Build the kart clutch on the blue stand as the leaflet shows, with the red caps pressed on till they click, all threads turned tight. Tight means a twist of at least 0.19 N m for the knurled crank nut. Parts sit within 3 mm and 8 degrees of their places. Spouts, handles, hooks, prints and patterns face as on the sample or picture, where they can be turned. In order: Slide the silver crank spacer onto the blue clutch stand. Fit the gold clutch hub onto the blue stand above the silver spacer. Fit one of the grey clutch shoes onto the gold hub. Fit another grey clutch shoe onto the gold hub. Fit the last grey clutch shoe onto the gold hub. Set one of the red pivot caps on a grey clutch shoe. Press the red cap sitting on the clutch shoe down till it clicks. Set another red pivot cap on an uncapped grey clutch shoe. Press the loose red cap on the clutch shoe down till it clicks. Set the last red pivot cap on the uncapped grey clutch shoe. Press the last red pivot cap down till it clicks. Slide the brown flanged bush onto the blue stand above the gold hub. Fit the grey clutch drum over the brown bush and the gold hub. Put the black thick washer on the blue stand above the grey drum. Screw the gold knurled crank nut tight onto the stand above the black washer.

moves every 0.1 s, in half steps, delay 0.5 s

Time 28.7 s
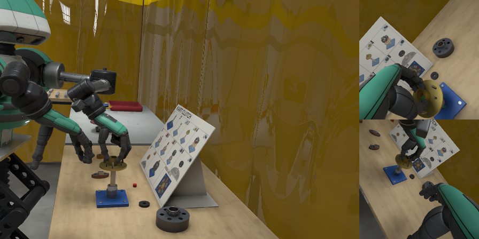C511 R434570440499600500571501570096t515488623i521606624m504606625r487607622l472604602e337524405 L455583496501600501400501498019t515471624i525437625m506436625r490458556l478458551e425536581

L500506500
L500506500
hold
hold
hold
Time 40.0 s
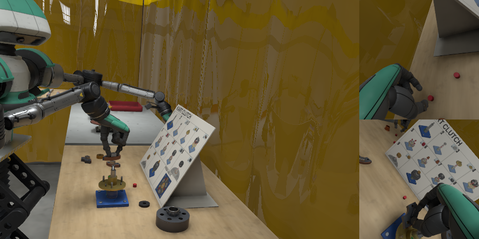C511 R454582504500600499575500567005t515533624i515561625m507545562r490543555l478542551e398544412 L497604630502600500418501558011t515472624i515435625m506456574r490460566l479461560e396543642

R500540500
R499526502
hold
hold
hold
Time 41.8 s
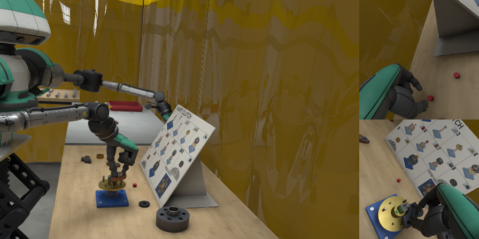C511 R460593492499600501568500573005t515533624i515561625m507545562r490543555l478542551e391544408 L497604630502600500418501558011t515472624i515435625m506456574r490460566l479461560e396543642

R500510500
R500510500
R500510500
R498510499
R498508499
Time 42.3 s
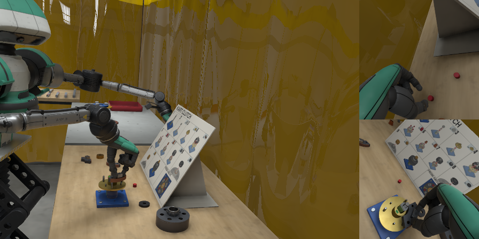C511 R460594492497600504569499573005t515533624i515561625m507545562r490543555l478542551e390544408 L497604630502600500418501558011t515472624i515435625m506456574r490460566l479461560e396543642

R500508500
R500510500
R500508500
hold
hold
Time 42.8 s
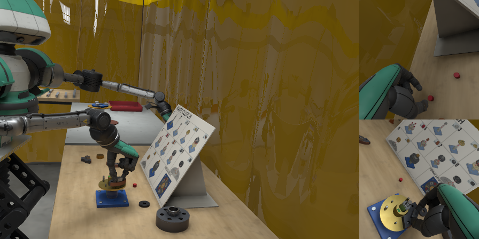C511 R460597491496600504569499573005t515533624i515561625m507545562r490543555l478542551e390545408 L497604630502600500418501558011t515472624i515435625m506456574r490460566l479461560e396543642

Rt501512496i502488496
Rt500504499i500496499
R498496499t500499500i500501500
R498492499t500499500i500501500
R499480502t500498500i500501500
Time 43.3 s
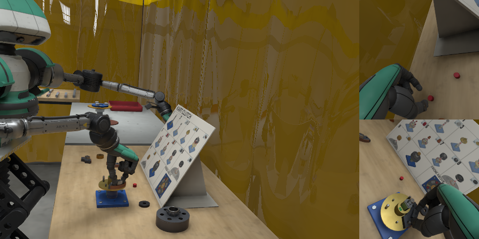C511 R460599492496600504569499573006t515532624i515561625m507545562r490543555l478542551e390545408 L497604630502600500418501558011t515472624i515435625m506456574r490460566l479461560e396543642

R498466504500496500500t500498500i500502500
R492448512500488500500t500497500m500500502r500499501l500499501
R487434523500478500500m500497504r500497503
R480430539498470499500t501497500i500503500m500500505r500499505l501498505
R474432554498464499500m500498505r500499504l501499503
R467440564500462500500t500498500m500500507r500499506l501499506e546496525
R462452570500462500500r500499505e549494528
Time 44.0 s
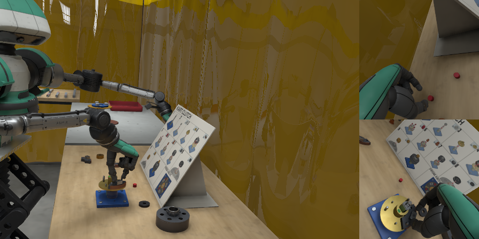C511 R460594492496600504567499574010t515530624i515564625m507545562r490543555l478542551e391544408 L497604630502600500418501558011t515472624i515435625m506456574r490460566l479461560e396543642

R459468576500462500500m499501504r500499505l500499504
R457482581500464500500r500500502
R456496583500464500500m500500502r500500501
R456508583500462500500m500500501
R457518581501462498500l501500500
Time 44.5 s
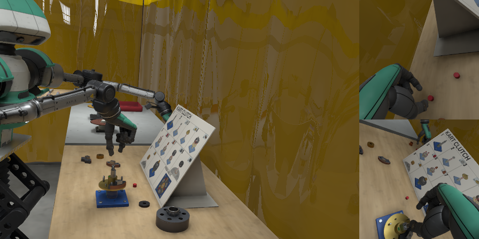C511 R453577505496600502542499591014t515526624i515568625m507543571r490540563l479540557e401543414 L497605630502600500418501558011t515472624i515435625m506456574r490460566l479461560e396543642

R458524580501464498500
R458528578501464498500
R458532578501464498500
R459534576501464498500e534516570
R459536576501464498500e531516573
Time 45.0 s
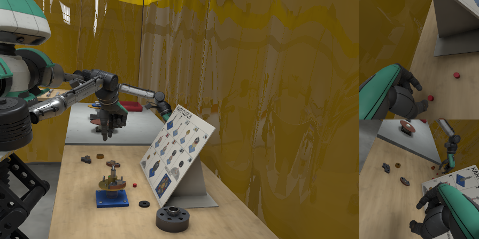C511 R441575527497600500507500600015t515526624i515568625m506543574r490540566l478539559e416547428 L497604630502600500418501558011t515472624i515435625m506456574r490460566l479461560e396543642

R459538576501462498500e526520578
R460540574503462499500e521522580
R460540574503464499500
R460540574501464498500
R462540570501464498500
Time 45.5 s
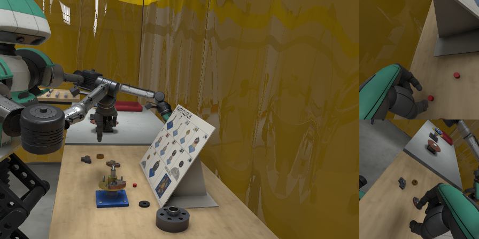C511 R430583548498600499473500596015t515526624i515568625m506543574r490540566l479539559e426552447 L497604630502600500418501558011t515472624i515435625m506456574r490460566l479461560e396543642

R463540567503466499500
R467538558503470499500
R473534545501476498500
R482528531501484498500
R489522519502490501500
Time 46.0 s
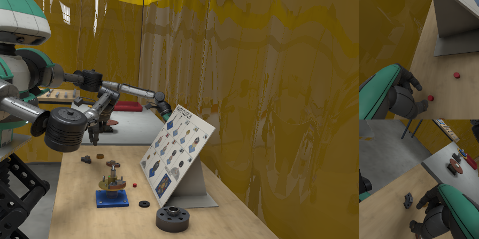C511 R419594568499600499441500581015t515526624i515568625m506543574r490540566l479539559e429558470 L497604630502600500418501558011t515472624i515435625m506456574r490460566l479461560e396543642

R496512509
hold
R500500500501500498500
hold
R500500500
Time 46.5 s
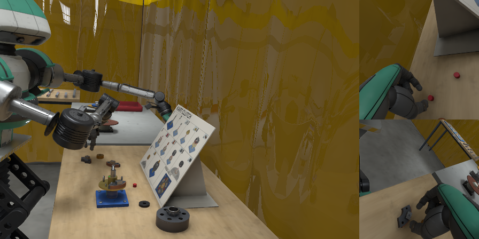C511 R412604581500600500425500566015t515526624i515568625m506543574r490540566l479539559e427561485 L497604630502600500418501558011t515472624i515435625m506456574r490460566l479461560e396543642

R501510498
R501520498
R501528498
R499530497
R498524499
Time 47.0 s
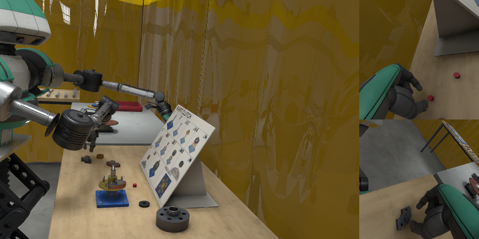C511 R411605581500600501424500565015t515526624i515568625m506543574r490540566l479539559e427562485 L497604630502600500418501558011t515472624i515435625m506456574r490460566l479461560e396543642

R500516500t500503500i500498500
R500508500t500505500i500496500e501496503
R500504500t500505500i500496500
Rt500505500i500495500
Rt500504500i500495500
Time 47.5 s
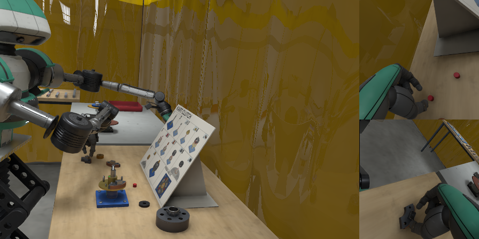C511 R411611581500600501424500565015t515526624i515568625m506543574r490540566l479539559e426565485 L497604630502600500418501558011t515472624i515435625m506456574r490460566l479461560e396543642

Rt500499500i500495500
Rt500502500i500499500
Rt501508498i501493498m500500499r500500499l500500499
Rt502516495i502487495m500500497r500500497l500500498
Rt502519494i503484494l501500497
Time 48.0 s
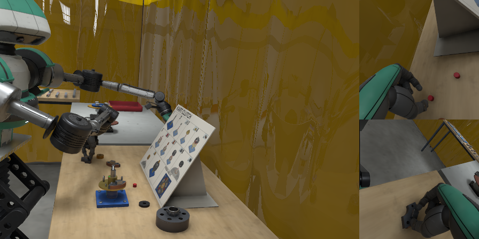C511 R412613581500600501424499565008t515530625i516563626m506543574r490540566l479539559e426564485 L497604630502600500418501558011t515472624i515435625m506456574r490460566l479461560e396543642

R500498500m500500497r500500497
R499494497i502483494m500500497r500500497l501501497
R503484493498498499500m500500497
R510474483m500500497r500500497l500500498
R521468463500494500500i503484494m500500497r500501497l500500498
R533466442502488501500
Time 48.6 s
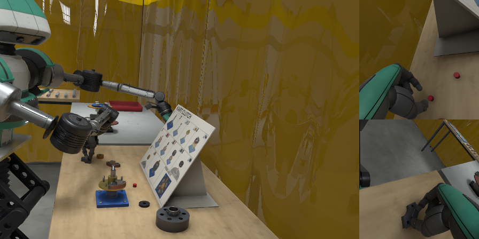C511 R412613581500600501424500565005t515532624i516561625m506543571r490540563l479539557e426564485 L497604630502600500418501558011t515472624i515435625m506456574r490460566l479461560e396543642

R543466425500486500500m500500497r500501498l500501498
R548468414499484502500
R551472411499484502500e506480439
R552474409498484499500m500501498r500501499l500501499
R552476409498484499500
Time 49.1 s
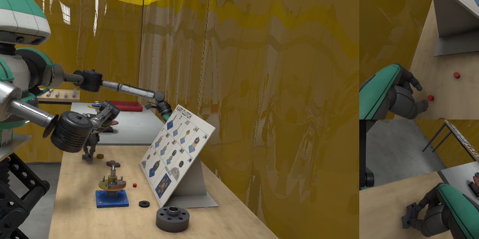C511 R415607575500600501422500562005t515532624i516561625m506544567r490540559l479540553e427562479 L497604630502600500418501558011t515472624i515435625m506456574r490460566l479461560e396543642

R552476409499482502500
R553478407499482502500r499501499l500501499
R553480407498484499500e495478454
R553480407498484499500e495476458
R555480408497484501500e494478464
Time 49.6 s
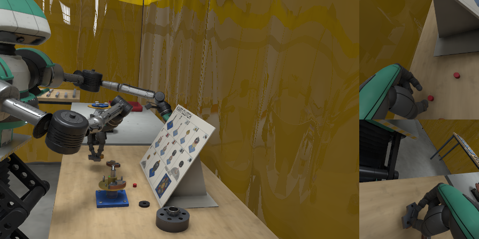C511 R428600552501600501413500550005t515532624i516561625m506544563r490541557l478541552e428558462 L497605630502600500418501558011t515472624i515435625m506456574r490460566l479461560e396543642

R551484411497484501500e494482469
R549486415498484499500e494482473
R544490426500486500500e496480479
R534494439499490502500e499472482
R524502456497494501500e499478488
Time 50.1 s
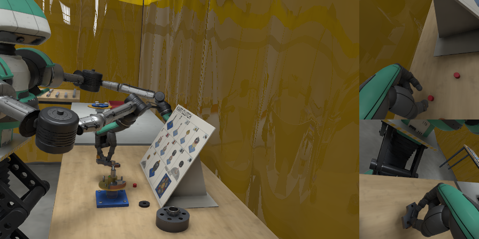C511 R443594528501600501407500536005t515532624i516561625m506545563r490542556l478542551e427553450 L497604630502600500418501558011t515472624i515435625m506456574r490460566l479461560e396543642

R517506472498496499500e499490493
R508504488
R500502496 L498500499
hold
hold
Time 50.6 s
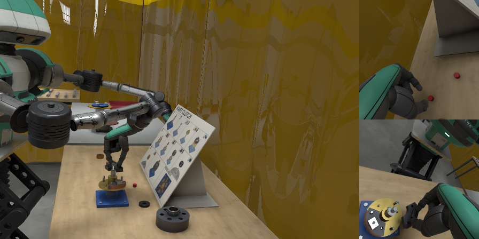C511 R455592508500600501403499525005t515532624i516561625m506545563r490542556l478542551e425547444 L497605630502600500418501558011t515472624i515435625m506456574r490460566l479461560e396543642

R499498502498500499500
R499500502493502501500
R501502503490504502500e508488512
R501504503
R500506500e505492504
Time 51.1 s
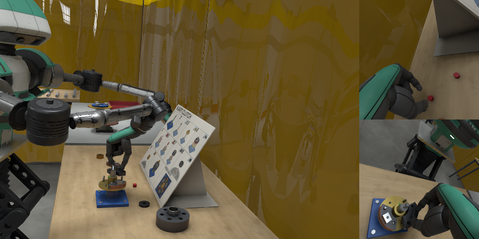C511 R456593505500600500403500523005t515532624i516561625m506545563r490542556l478542551e425547443 L497604630502600500418501558011t515472624i515435625m506456574r490460566l479461560e396543642

R498510499e502494501
R500510500500500500500
R500508500
R498510499
R498510499
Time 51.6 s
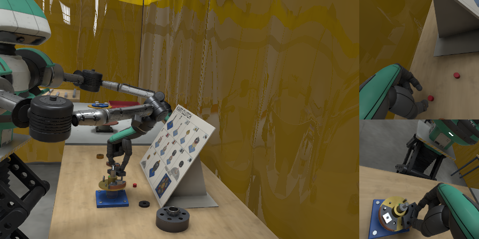C511 R456594506499600496403500525005t515532624i516561625m506545563r490542556l478542551e426545445 L497604630502600500418501558011t515472624i515435625m506456574r490460566l479461560e396543642

R500510500
R500510500
R500508500
R500504500
hold
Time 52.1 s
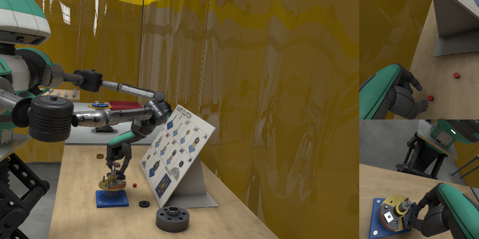C511 R456597506499600496403500525005t515532624i516561625m506545563r490542556l478542551e426546445 L497604630502600500418501558011t515472624i515435625m506456574r490460566l479461560e396543642

hold
Rt502514496i502488496
R498498499t500505499i500496499
R498496499t500499500i500501500
R500494500t500499500i500501500
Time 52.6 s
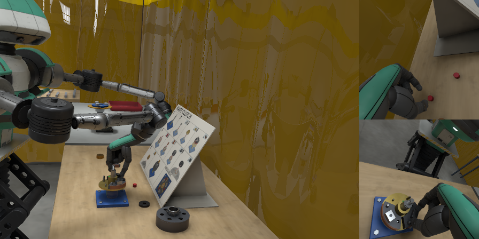C511 R456599506499600495403500525005t515532624i516561625m506545563r490542556l478542551e426547445 L497604630502600500418501558011t515472624i515435625m506456574r490460566l479461560e396543642

R498486505t500498500i500501500
R495476515t500498500i500502500
R491474535500502500500t500497500
R485480557t500498500m500499505r500500503l501498503
R480488579502502501500t500497500i499503500m500500506r500499504l500499503e516498542
R477496590503502499500i499503500m500499507r500498507l501498506e518500552
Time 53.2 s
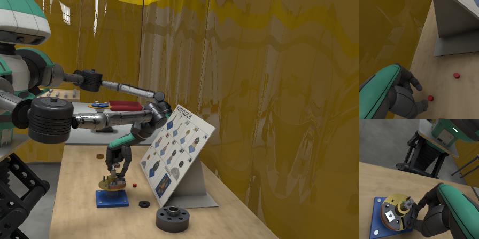C511 R456598506499600496403500525008t515530625i516563626m506545563r490542556l478542551e426546445 L497604630502600500418501558011t515472624i515435625m506456574r490460566l479461560e396543642

R475504594503504499500m500500504r500500504l500499504e516504558
R474510596503504499500m500501503r500500504e512508560
R474514596503504499500m500500502l500500502e511510564
R475516594m500500502r500500502e507510567
R475516594503502499500m500500502r500500502l501500502e502510569
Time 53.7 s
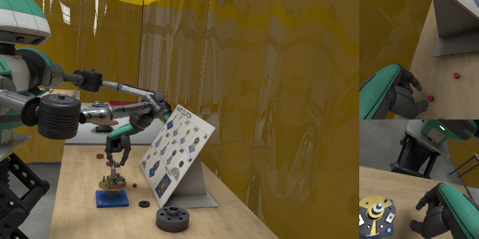C511 R452594523499600496404500526014t515526625i515567626m506544569r490541560l478540554e430545454 L497604630502600500418501558011t515472624i515435625m506456574r490460566l479461560e396543642

R475516594503502497500m500500502e498510572
R475518590503504497500r500499501e495508570
R477520584503504499500l500499501e491508568
R481520571e489506559
R486520555503502499500
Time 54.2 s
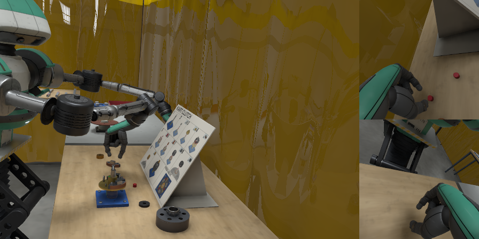C511 R445597548499600497404500529015t515526625i515568626m507544572r490541565l478540558e432548473 L497604630502600500418501558011t515472624i515435625m506456574r490460566l479461560e396543642

R490516537
R495516522
R498510510
hold
hold
